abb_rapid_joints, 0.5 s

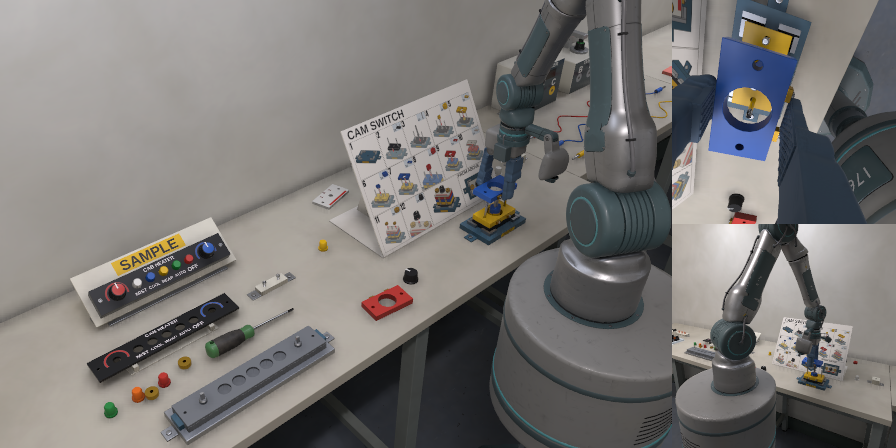R joints 18 21 132 -2 30 -116, 390 -125 117, -5 -1 -100, -99 -16 5, 56. Torso joints 169. Base. Camera -496 857 956, 69 -41 -59, -51 -86 0
MoveAbsJ [18.4,20.8,131.6,-2.4,29.9,-115.8], vmax, fine, tool0;
g_MoveTo 55.7;
Set_torso [168.8];
Set_base [0.0,0.0,0.0];

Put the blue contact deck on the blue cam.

MoveAbsJ [19.7,23.4,130.6,-3.6,28.6,-116.0], vmax, fine, tool0;
g_MoveTo 46.5;
Set_base [0.1,-0.1,0.0];
